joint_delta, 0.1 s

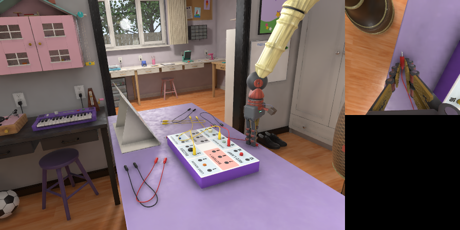R joints 19 26 36 95 0 23 39, 524 -169 19, 0 0 -100, 85 53 0, 12. Torso joints 261. Base. Camera 963 677 490, -8 -94 -34, -99 11 -6

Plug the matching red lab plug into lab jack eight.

R500501503501498491501497
